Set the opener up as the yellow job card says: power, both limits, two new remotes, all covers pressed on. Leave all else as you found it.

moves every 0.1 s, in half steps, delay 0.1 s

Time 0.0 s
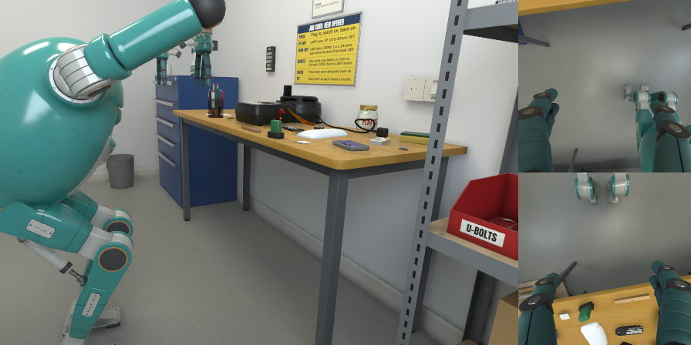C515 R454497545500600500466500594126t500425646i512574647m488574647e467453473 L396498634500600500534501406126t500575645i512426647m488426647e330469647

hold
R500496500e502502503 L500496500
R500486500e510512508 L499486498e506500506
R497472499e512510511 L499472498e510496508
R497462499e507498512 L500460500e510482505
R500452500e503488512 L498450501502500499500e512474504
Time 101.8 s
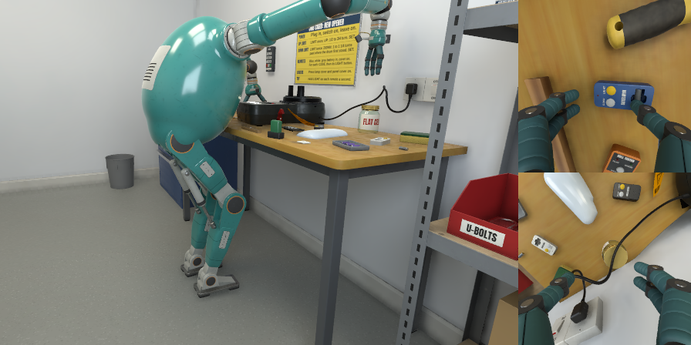C515 R611482589500600500503500600084t500448645i512550647m488550647e558434537 L498534731513599504405514472072t500546645i512456647m488456647e435432752

L500460500t500499501
L498448499t500501500
L500452500
L500462500
L500480500
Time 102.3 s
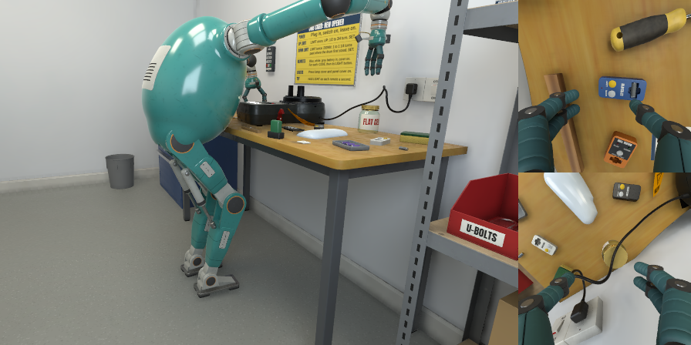C515 R611482589500600500503500600084t500448645i512550647m488550647e558434537 L498524731515599504405516472071t500545646i512456647m488456647e428431752

L500494500
hold
hold
L493482505499498502500
L477468512498496503500t500497495i500504494m500504494
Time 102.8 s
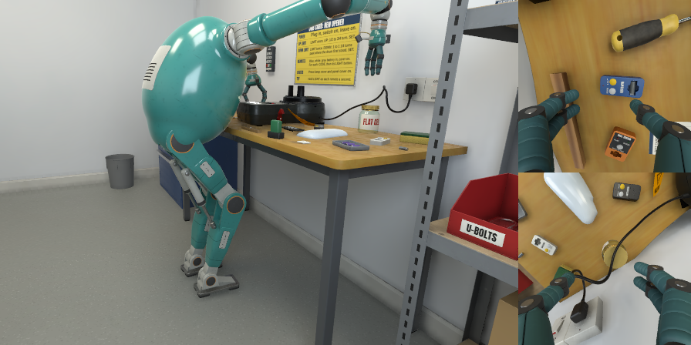C515 R611482589500600500503500600084t500448645i512550647m488550647e558434537 L497520731515599504405515471072t500545646i512456647m488456647e426430752

L447482525498494503500t500492491i500512484m500512484
L419504542497494505500t500489486i500511485m500511485
L406516548496492507500t500489488i500510490m500510490
L404518549499492506500t500492492i500503497m500503497
L405518547499492506500t500496498i500498500m500498500
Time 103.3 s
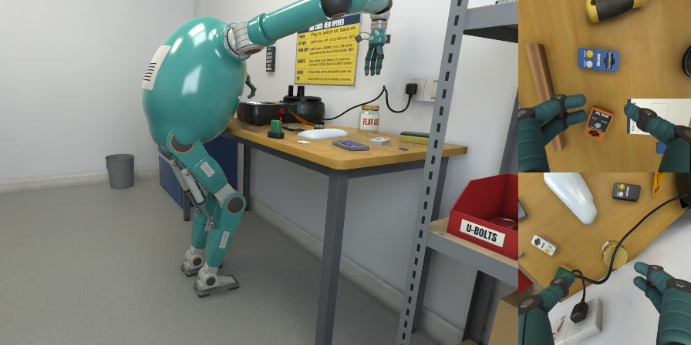C515 R611482589500600500503500600084t500448645i512550647m488550647e558434537 L479520740511599502407511465045t500532632i512470631m488470631e406437752

L405518547498494508500t500504505i500501499m500501499e405544470
L405518547498494508500t500506503i500502499e411534462
L405516547499492506500t500499498e423532457
L406516548499492506500t500496496
L406518548499492506500t500499498m500501500
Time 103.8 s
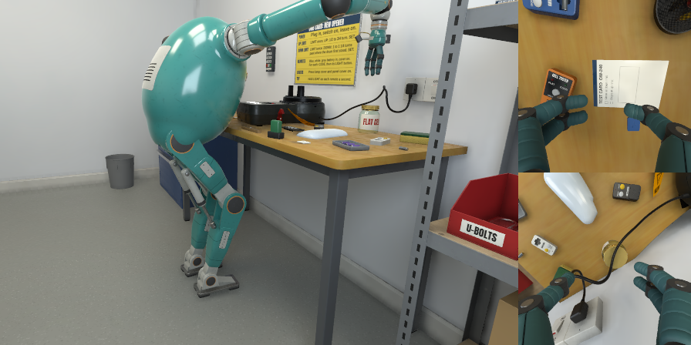C515 R611482589500600500503500600084t500448645i512550647m488550647e558434537 L450525755504600501409504458043t500531631i512472630m488471630e376451740

L406518548499492506500t500499499i500502500m500503500
L410518546499494506500t500498499i500500501m500501500
L437528531500496504500t500498499
L465536517i500499500
L486526508501500503500
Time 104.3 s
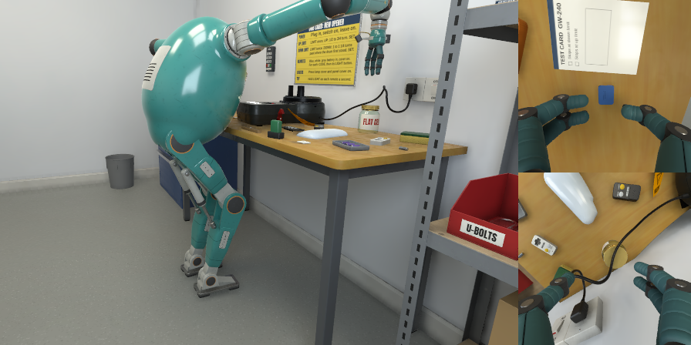C515 R611482589500600500503500600084t500448645i512550647m488550647e558434537 L431531764501600500411501454040t500530629i512472631m488473630e366455732

hold
hold
hold
L503520499500496500500e504496505
L505540498500492500500e509500509
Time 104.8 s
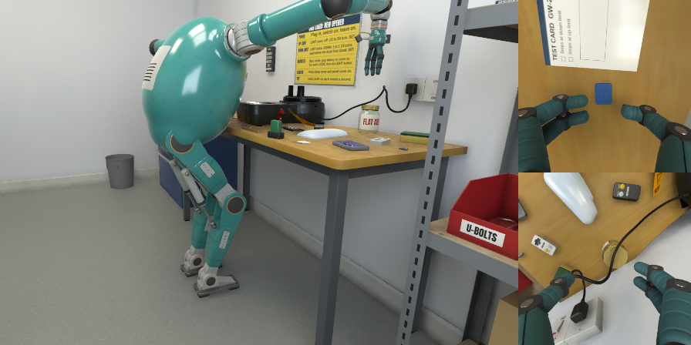C515 R611482589500600500503500600084t500448645i512550647m488550647e558434537 L430534764500600500412500453040t500529629i512472631m488473630e367455732

L504542500500492500500e511504513
L503538499500494500500e509506509
L501528498e506504506
L499518497e504502505
L502506501i500500501
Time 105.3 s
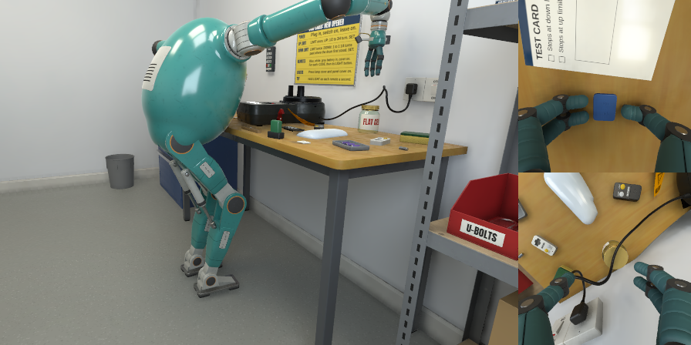C515 R611482589500600500503500600084t500448645i512550647m488550647e558434537 L431543764500600500414500449040t500529629i512472630m488473630e369456735

Lm500499501
hold
hold
Lt500496501i500503501m500503501
Lt500495501i500504501m500504501
L498502499500500500500m500504501
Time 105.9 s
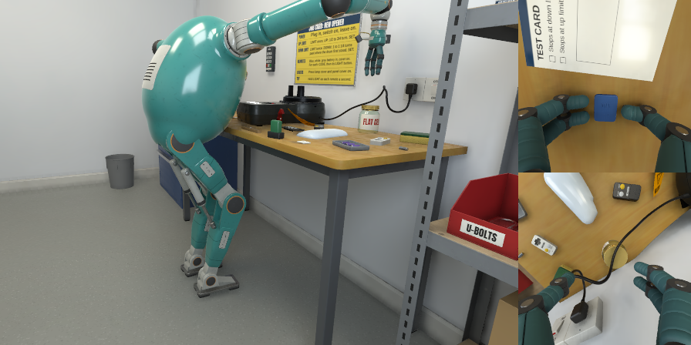C515 R611482589500600500503500600084t500448645i512550647m488550647e558433537 L431543764500600500414500449037t500528629i512474630m488474630e369456735

L498502499t500496501i500504501m500504501
Lt500497500i500505500m500505500
L500502500m500505500
L499500502t500497500i500505500m500505500
Lt500497500i500505500m500505500
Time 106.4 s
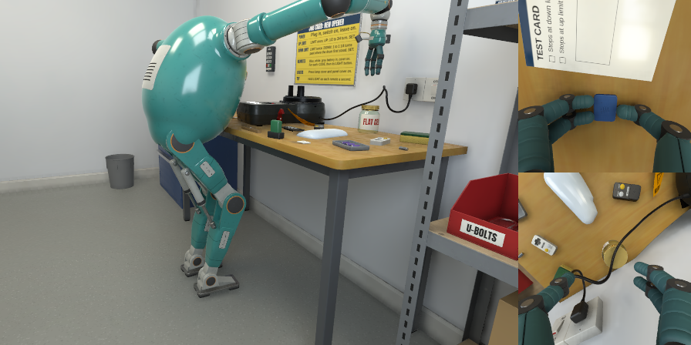C515 R611482589500600500503500600084t500448645i512550647m488550647e558433537 L431543764500600500414500449026t500523629i512480630m488481630e369456735

L500502500t500501500i500500501m500500501
L500502500t500499499i500500499m500501500
Lt500497498i500501499m500501499
hold
Lt500496499i500503500m500503499
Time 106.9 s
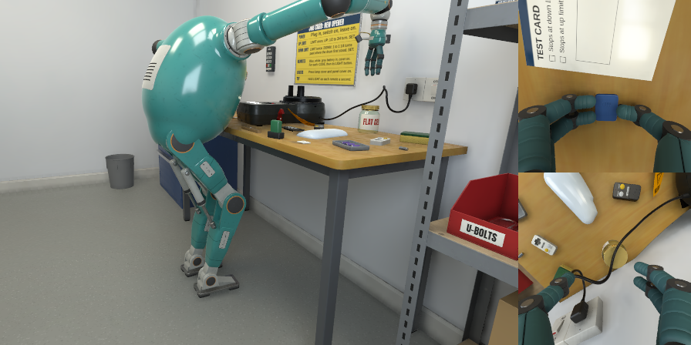C515 R611482589500600500503500600084t500448645i512550647m488550647e558433537 L431543764500600500414500449025t500523629i512481630m488482630e369456735

hold
hold
L500494500
L500484500
L501464498500502500500
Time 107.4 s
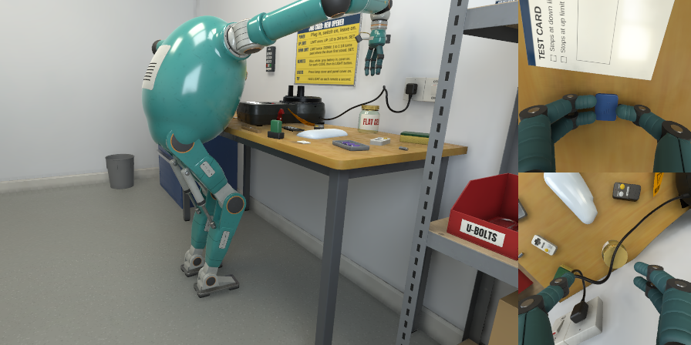C515 R611482589500600500503500600084t500448645i512550647m488550647e558433537 L431541764500600500414500449024t500523630i512482631m488482631e369456734

L508448493500504500500
L537446475500508500500
L566450459500510500500
L586468449500510500500
L589486447500510500500
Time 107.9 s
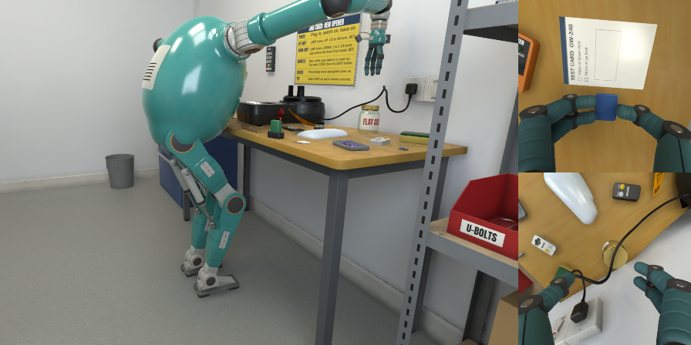C515 R611482589500600500503500600084t500448645i512550647m488550647e558433537 L444529756500600501410500456024t500523630i512482631m488482631e374453739

L590496445500512500500e584462554
L591500443500512500500
L591500443498510499500
L593500444498510499500
L591500443500512500500
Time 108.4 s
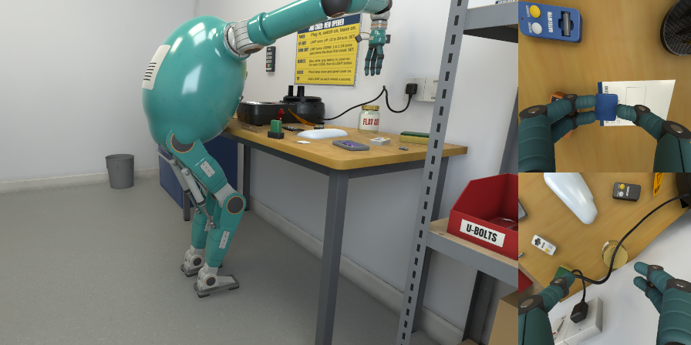C515 R611482589500600500503500600084t500448645i512550647m488550647e558433537 L466528743500600500407500464024t500523630i512482631m488482631e394443750

L589500444500512500500
L573506456e607464501
L552514469
L526510482
L510502494499502497500
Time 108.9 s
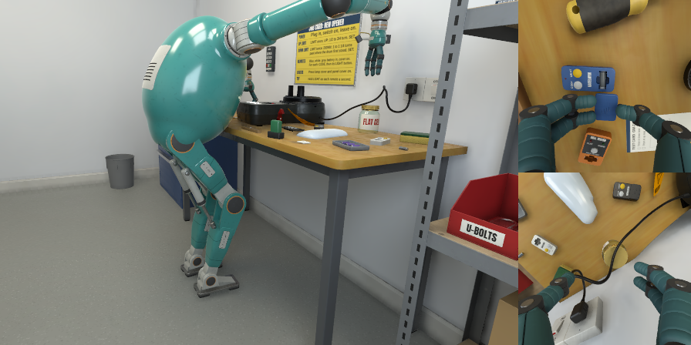C515 R611482589500600500503500600084t500448645i512550647m488550647e558433537 L486530731499600500405499470024t500523630i512482631m488482631e428430752

L500500500
hold
hold
hold
L506512485502498501500
L512524470503498502500
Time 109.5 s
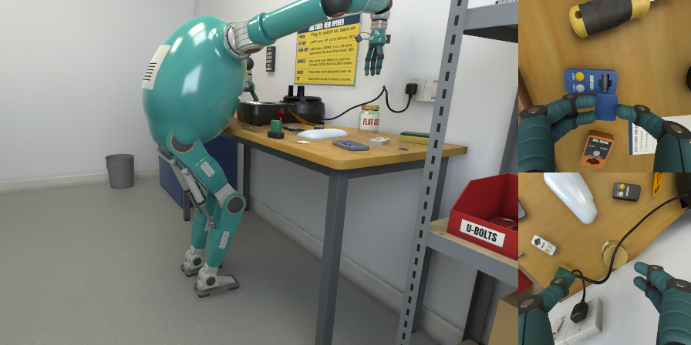C515 R611482589500600500503500600084t500448645i512550647m488550647e558433537 L486530731500600500404500471024t500523630i512482631m488482631e429430752

L512532470503500502500
L507530479
L503524490503498499500
L501518498t500497499m500502499
L500508500500500500500t500499500i500501500m500501500
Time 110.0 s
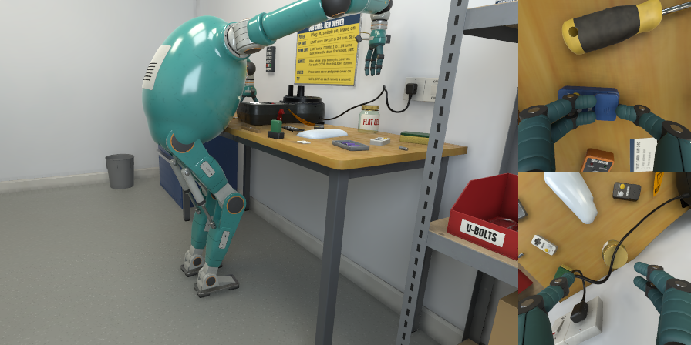C515 R611482589500600500503500600084t500448645i512550647m488550647e558433537 L488538725499600503405500469024t500523630i512482631m488482631e440430751

L500502500t500501500i500499500m500499500
Lt500502500i500497500m500498500
Lt500504500i500496500m500496500
Lt500507500i500492500m500492500
Lt500504500i500493500
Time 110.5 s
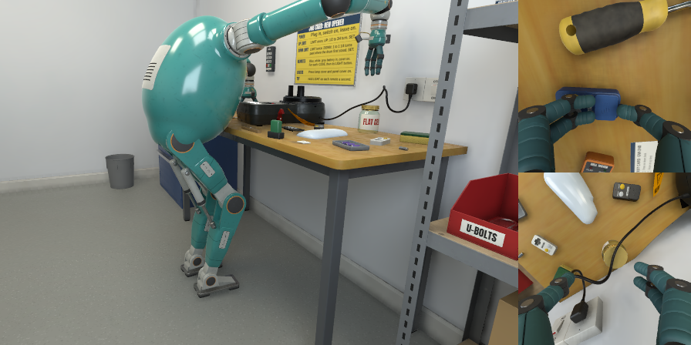C515 R611482589500600500503500600084t500448645i512550647m488550647e558433537 L488539725499600503405500470029t500525630i512479631m488479631e440430751

hold
hold
hold
hold
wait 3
L497488501
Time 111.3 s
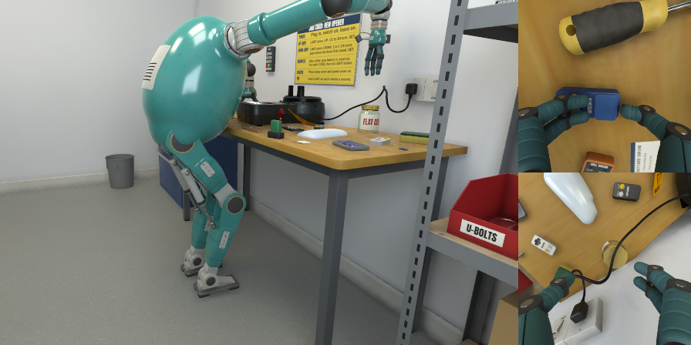C515 R611482589500600500503500600084t500448645i512550647m488550647e558433537 L488539725499600503405500470038t500528630i512473631m488473631e440430751

L492478498
L481482494497500498500
L468494491
L469506494496500500500
L477514496
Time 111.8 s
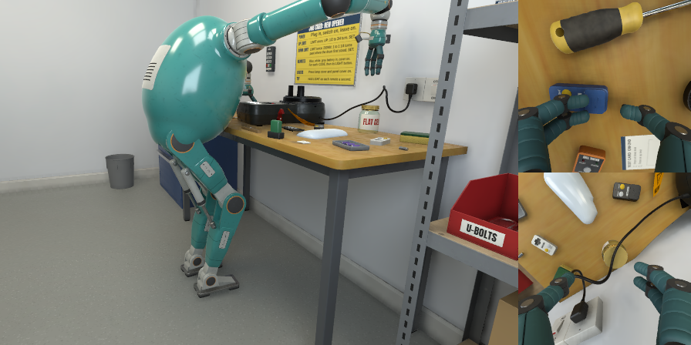C515 R611482589500600500503500600084t500448645i512550647m488550647e558433537 L483535724500600501405500470038t500528630i512473631m488473631e433430752

L488518498
L497518498500502500500
L500520500
L498522499
L496528500m500497502
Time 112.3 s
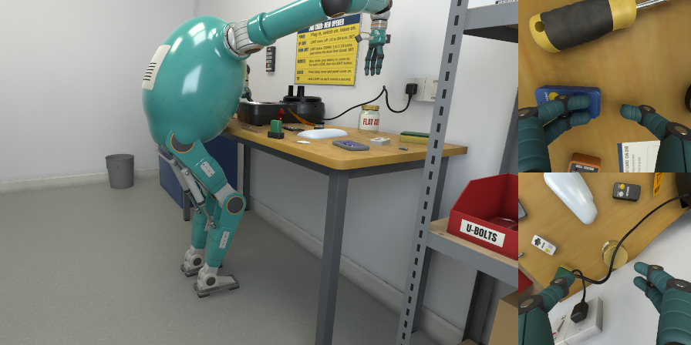C515 R611482589500600500503500600084t500448645i512550647m488550647e558433537 L481539723501600501404502470036t500528630i512475628m488476628e433431752

L494530499
L492528498i500496505m500495505
Li500495507m500494507
Li500494508m500493508
Li500493509m500492509
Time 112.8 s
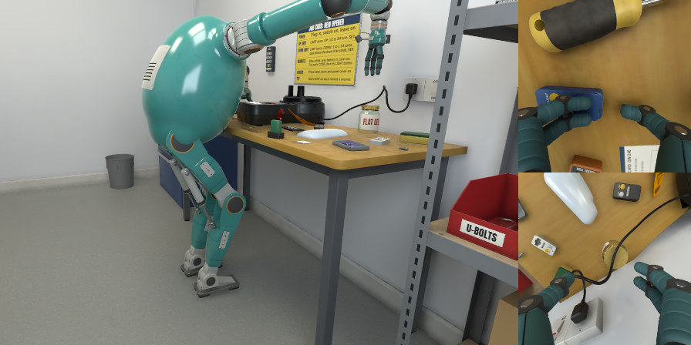C515 R611482589500600500503500600084t500448645i512550647m488550647e558433537 L482540723503600501405504470035t500528630i512476626m488477626e433431752

Li500492510m500491510
Li500491510m500490510
Lm500489510
Rt500497501i500504500m500504500 Li500490510m500488510
Rt500489502i500512501m500511501 Li500489510m500487510
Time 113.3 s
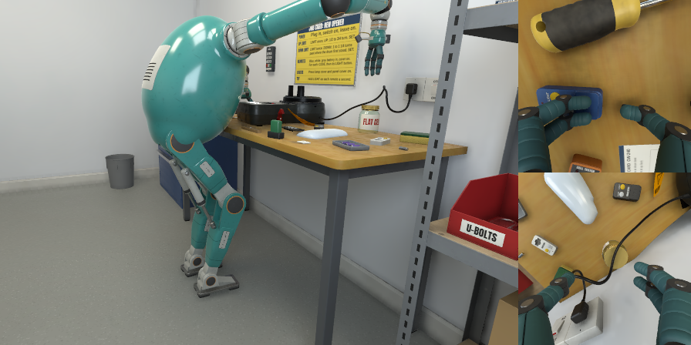C515 R611482589500600500503500600085t500448645i512550647m488550647e558433537 L482539723504600501405504470035t500528630i512476628m488476628e433431752

Rt500483502i500519501m500518501 Li500488510m500486510
Rt500481500i500520500m500520500 Li500487510m500485510
Ri500513499m500514499 Li500487510m500485510
Rt500493498 Li500486510m500484510
Lm500483510
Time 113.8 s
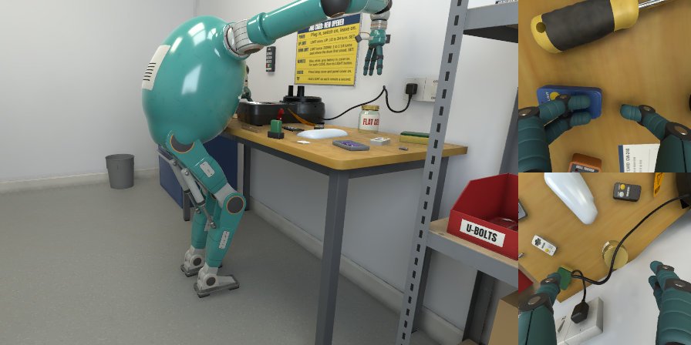C515 R611482588500600500503500600126t500426646i512573647m488574647e558433537 L482539723504600501405504470036t500528630i512475629m488476629e432431752

Li500486510
R504498500500502500500t500504500i500497500m500496500 L496528500i500486510m500482510
R509484484500510500500t500512500i500489500m500488500 L495508502i500485510m500482509
R515470460500518500500t500512500 L495486502
R523474430500528500500t500510499i500490499m500490499 L499470502i500488506
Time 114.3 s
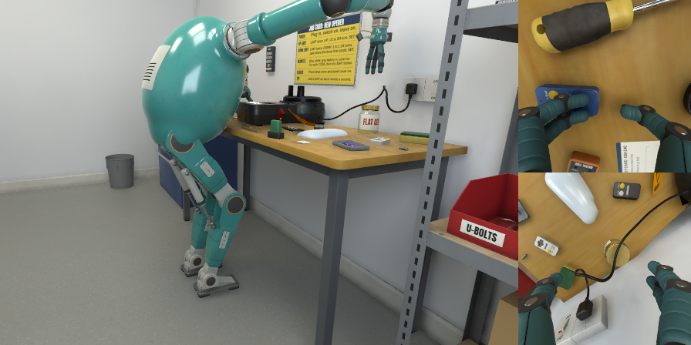C515 R612479584500600500510500600111t500436646i512564647m488564647e557433536 L481537723502600501405502470046t500528630i512466637m488465637e430431752

R530488405500536500500t500507499i500490499m500490499 L500454500t500506502i500485503m500485502
R534500393500540500500t500505500i500490500m500489500 L501428498t500510509i500490508m500492508
R533510392500540500500t500505500i500489500m500488500 L501410498t500523515i500489507m500490508
R532526398498540499500t500506500i500488499m500488498 L500404500t500524512i500487505m500487506
R529544406498542499500t500507500i500489496m500488495 L498406499t500529507i500482502m500482503
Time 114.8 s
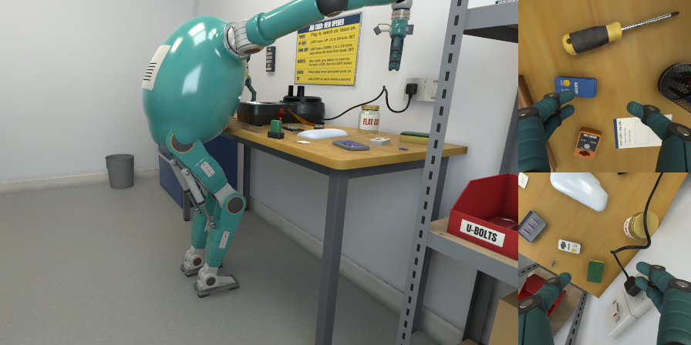C515 R621479557500600501545500589086t500445646i512549647m488548646e553434529 L481517723501600500404501470085t500549644i512447646m488446646e418429752

R527566419498542499500t500508500i500488491m500487489 L500404500t500526502i500479501m500483502
R524582429498540499500t500508500i500487485m500487486 L500404500m500486500
R521592438498540499500t500509496i500488488m500489489e502516497 L500404500
R518594444500538500500t500509492i500490492m500490494 L500408500i500498500
R517594445500538500500t500509489i500490497m500490498 L500424500
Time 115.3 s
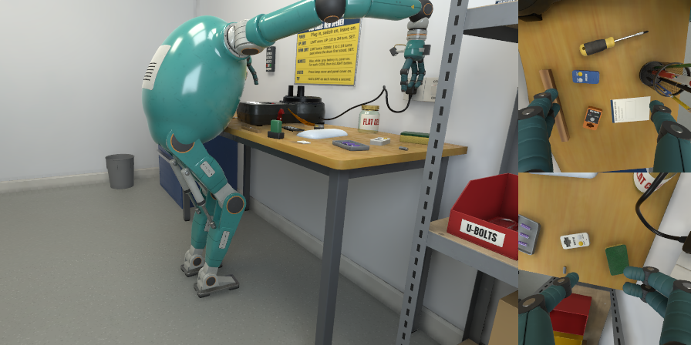C515 R627499539500600500573500569057t500456644i512531632m488530632e553438528 L481493723501600500404501471126t500575646i512426647m488426647e412430751

R517594445498534499500t500512487i500489499m500488499 L500446500
R514580455499520497500t500511491i500493500m500495500 L500472500
R511558467t500509495i500495500m500495500 L500492500
R506530481t500506499i500496500m500497500
R503510495500500500500t500505500
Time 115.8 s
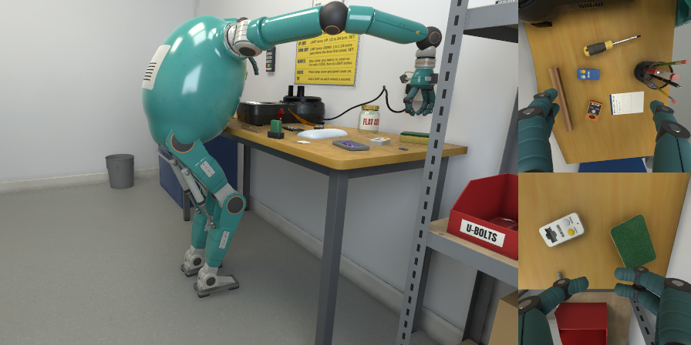C515 R631519527500600500585500553029t500473629i512519631m488519631e557447530 L481483723500600500404500471126t500575646i512426647m488426647e411428750

Rt500508500
Rt500506500
Rt500505500
Rt500500499i500499500m500499500
Rt500502500i500500501m500500501 B496498500
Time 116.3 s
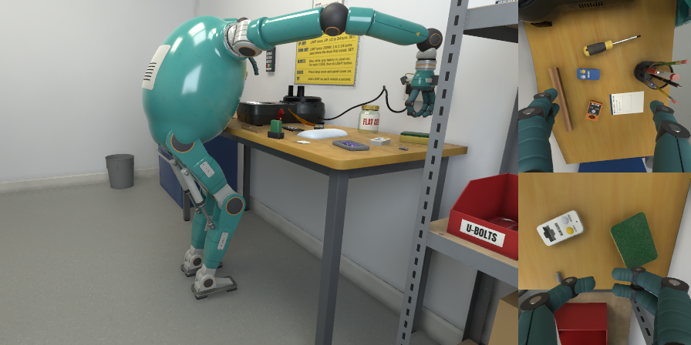C515 R631520527500600500585500553020t500480630i512517630m488517630e557448530 L481483723500600500404500471126t500575646i512426647m488426647e411428750

Rt500503498i500497499m500497499 B485493500
Rt500502500i500501500m500501500 B471487500
R495498493i500501500m500501500 B459482499
Ri500501500m500501500 B453479499
B455480500
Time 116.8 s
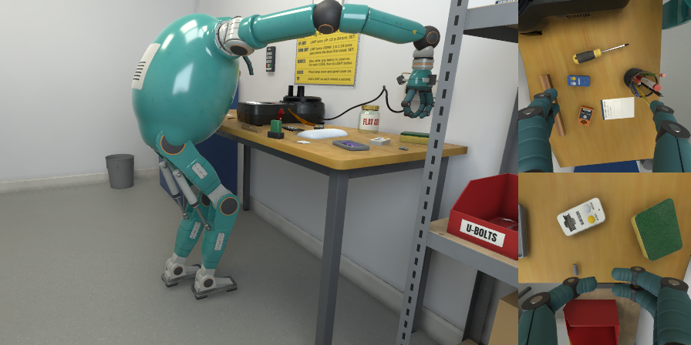C515 R620519512500600500585500553018t500482629i512517631m488517630e546447516 L470483709500600500404500471126t500575646i512426647m488426647e401428736

B463483500
B476489500
B491496500
hold
hold
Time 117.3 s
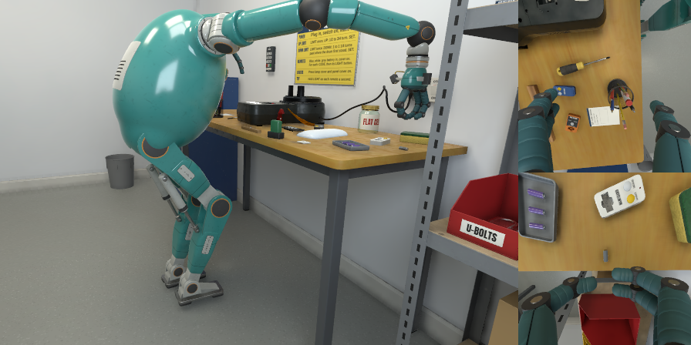C515 R612519502500600500585500553018t500482629i512517630m488517630e539447506 L463483699500600500404500471126t500575646i512426647m488426647e394428726

hold
hold
hold
hold
R499504502
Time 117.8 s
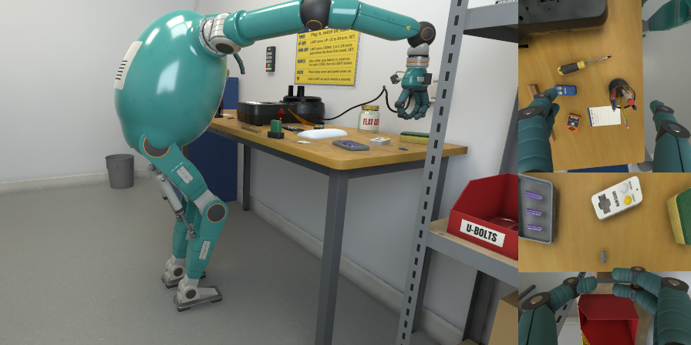C515 R613519503500600500585500553018t500482629i512517630m488517630e539447506 L463483699500600500404500471126t500575646i512426647m488426647e394428726

R497524501
R496546503
R496558507
R496554507
R496534503
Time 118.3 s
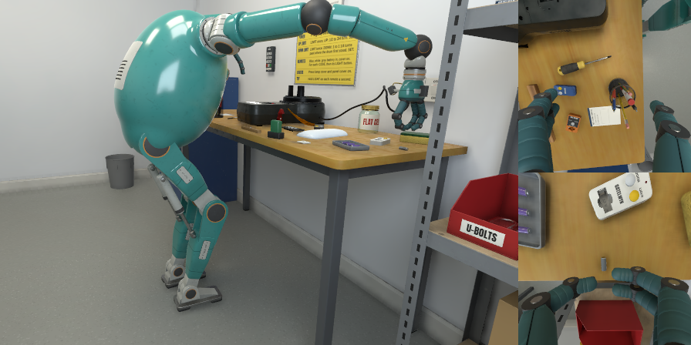C515 R612531504500600500585500553018t500482629i512517630m488517630e540452506 L463483699500600500404500471126t500575646i512426647m488426647e394428726

R499512502
hold
hold
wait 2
R498518499500502500500
R498538499
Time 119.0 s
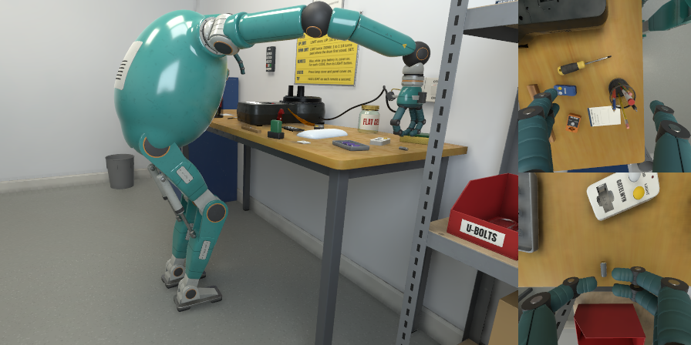C515 R612532504500600500585500553018t500482629i512517630m488517630e540452507 L463483699500600500404500471126t500575646i512426647m488426647e394428726

R500544500
R501538498
R501528498
R500518500
R500508500
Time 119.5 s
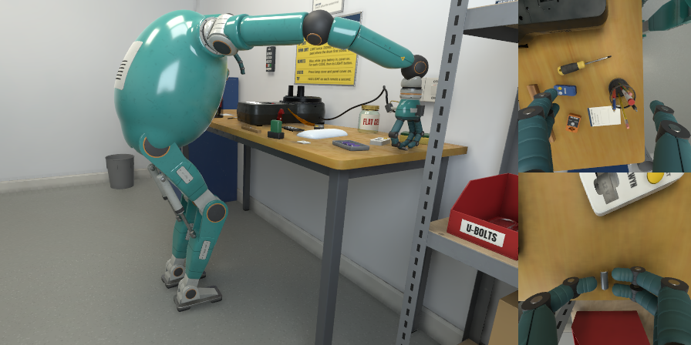C515 R612542504500600500586500552018t500482629i512517630m488517630e541458508 L463483699500600500404500471126t500575646i512426647m488426647e394428726

R500502500
hold
hold
R500502500
R500504500
R500500500
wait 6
R500498500
R500494500t500504500i500496500m500496500
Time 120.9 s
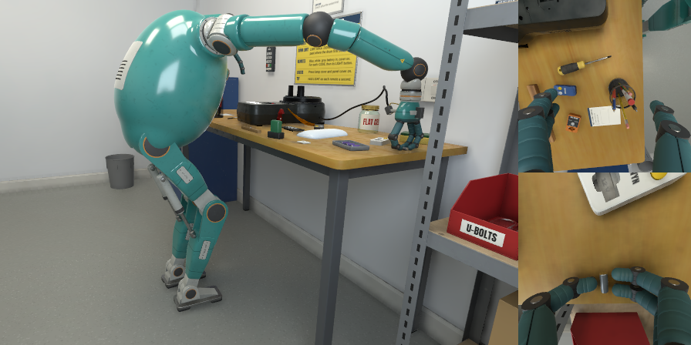C515 R612543504500600500585500552018t500482629i512517630m488517630e541458508 L463483699500600500404500471126t500575646i512426647m488426647e394428726

Rt500505500
Ri500495500m500495500
Rt500504500i500495500m500495500
Ri500495500m500495500
Rt500503500i500495500m500495500
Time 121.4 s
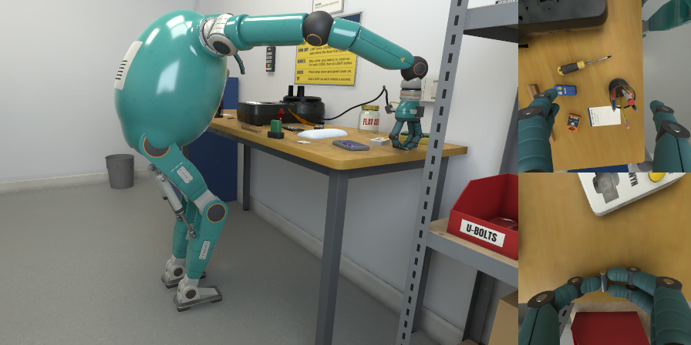C515 R612542504500600500585500552005t500488629i512510630m488510630e541458508 L463483699500600500404500471126t500575646i512426647m488426647e394428726

Rt500503500i500495500m500495500
Rt500500499i500500499m500500499
R500502500t500502498i500499499m500499499
Rt500504497i500498498m500498498
hold
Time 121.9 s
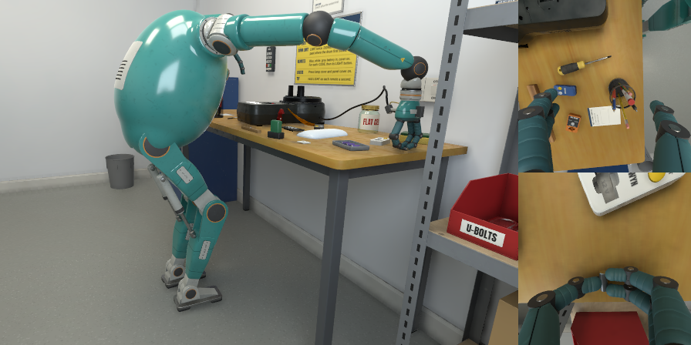C515 R612542504500600500585500552004t500488629i512509630m488509630e541458508 L463483699500600500404500471126t500575646i512426647m488426647e394428726

Rt500505497i500496498m500496498
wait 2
R500492500
R500482500
R500466500
R498452503499498502500
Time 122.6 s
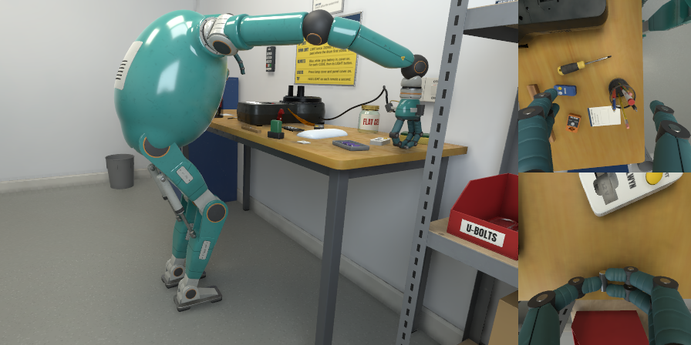C515 R612540504500600500585500552004t500488629i512509630m488509630e541457508 L463483699500600500404500471126t500575646i512426647m488426647e394428726

R494444519499490502500
R485450540500480500500
R473470565500468500500
R468492583500460500500
R473506572500464500500
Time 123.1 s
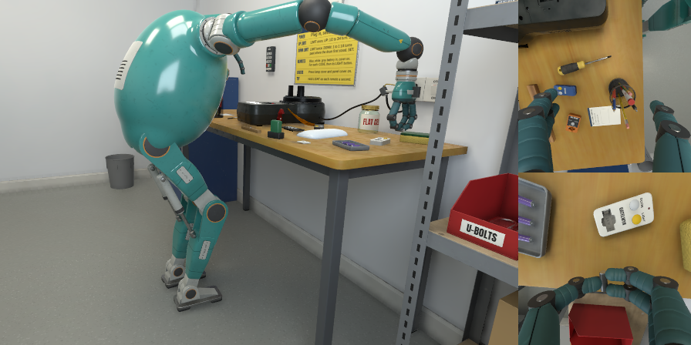C515 R607528515500600500574500567004t500488629i512509630m488509630e536447503 L463483699500600500404500471126t500575646i512426647m488426647e394428726

R483512548500476500500
R492508523502488501500
R496504507
hold
hold
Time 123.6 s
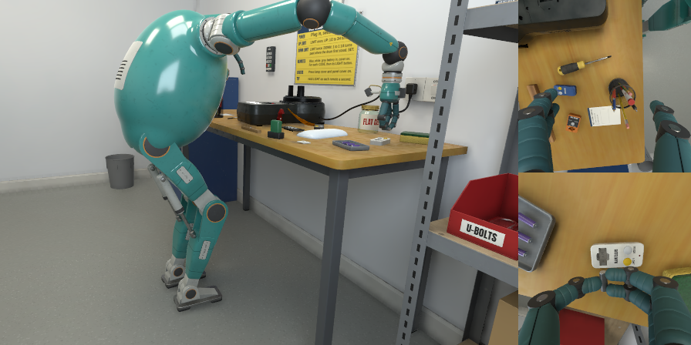C515 R604530524500600500563500578004t500488629i512509630m488509630e536447502 L463483699500600500404500471126t500575646i512426647m488426647e394428726

R491510509503500506500
R480522519508500511500
R478530520509500512500
R482532515509500509500
R491528509e506506506
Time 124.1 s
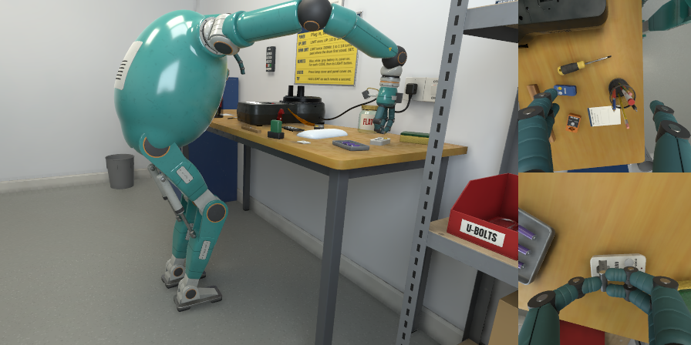C515 R600534527494600504563500578004t500488629i512509630m488509630e537449503 L463483699500600500404500471126t500575646i512426647m488426647e394428726

R496520503t500504498i500497499m500497499e506500506
Rt500501500i500499500m500499500
R499504502t500499500i500501500m500501500
Rt500498500i500502500m500502500
Rt500496500i500504500m500504500
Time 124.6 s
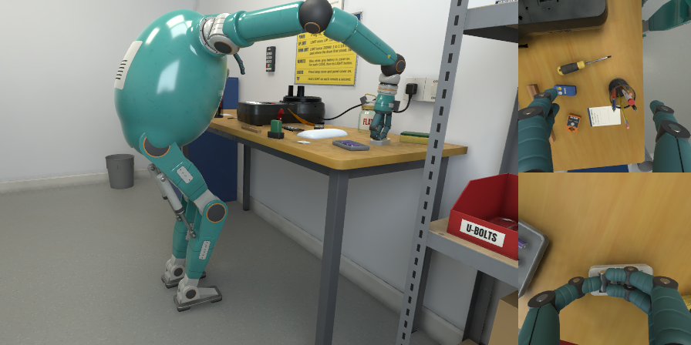C515 R599538528492599506563500578004t500488630i512509631m488509631e538450504 L463483699500600500404500471126t500575646i512426647m488426647e394427726

Rt500496500i500506500m500506500
hold
hold
hold
Rm500501500
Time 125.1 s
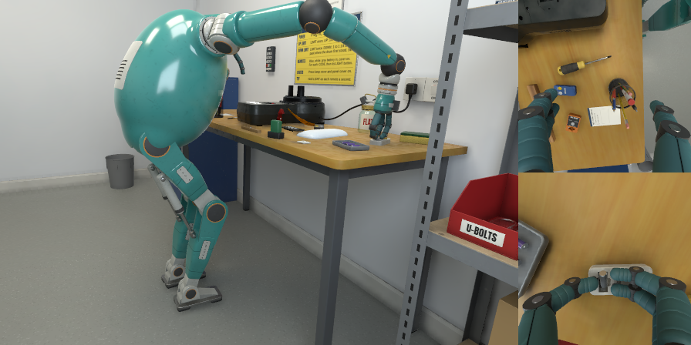C515 R599538528492599506563500578015t500483629i512515631m488516631e538450504 L463483699500600500404500471126t500575646i512426647m488426647e394427726

R500498500
R500488500
R500476500t500496500i500504500m500504500
R500470500t500488500i500512500m500512500
R501468503t500482504i500520506m500520506
R502472513502500497500t500481511i500522515m500521515
